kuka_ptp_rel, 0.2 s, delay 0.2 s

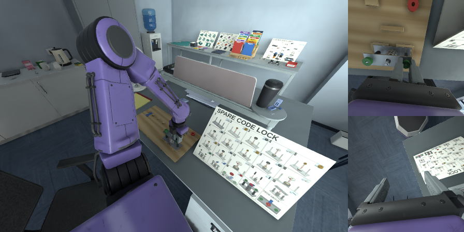R joints 152 27 59 75 12 -136 92, 461 -164 461, 0 0 -100, 0 100 0, 94. L joints 170 27 -24 131 -29 -38 -162, 345 398 87, 0 0 -100, 9 -100 0, 19. Torso joints 654. Base. Head 56 42. Camera 97 70 627, 42 62 -67, 83 -56 0

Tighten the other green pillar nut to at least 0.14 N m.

R: PTP_REL {A1 -0.10, A2 -0.16, A3 0.00, A4 -0.17, A5 0.02, A6 -0.02, A7 -0.02}
L: PTP_REL {A1 -0.51, A2 -0.33, A3 0.00, A4 -0.14, A5 0.65, A6 0.42, A7 1.22}
L: GRIP(34.3)
